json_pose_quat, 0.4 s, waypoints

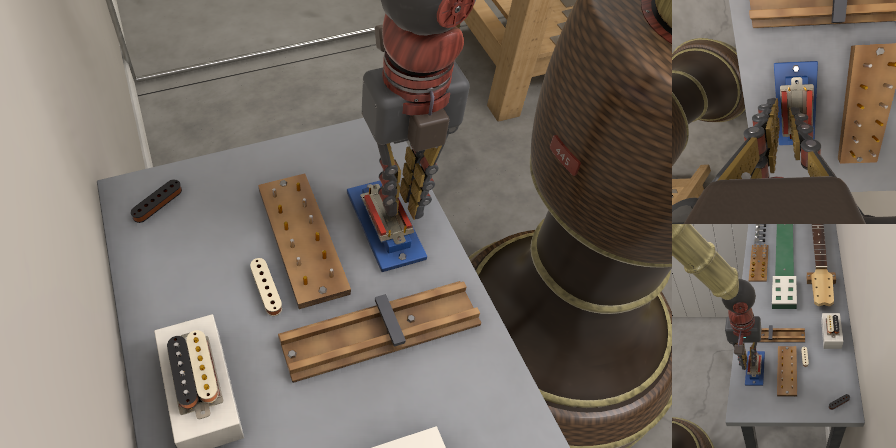R 491 49 46, 0 0 -100, 100 -9 0, 13. Camera 751 464 644, -24 -55 -80, -92 40 0
{"arm": {"position": [0.491, 0.049, 0.046], "rotation": [0.000, 0.739, 0.674, 0.000], "gripper": 0.013}}

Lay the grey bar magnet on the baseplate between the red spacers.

{"arm": {"position": [0.492, 0.050, 0.053], "rotation": [0.000, 0.739, 0.673, -0.001], "gripper": 0.021}}
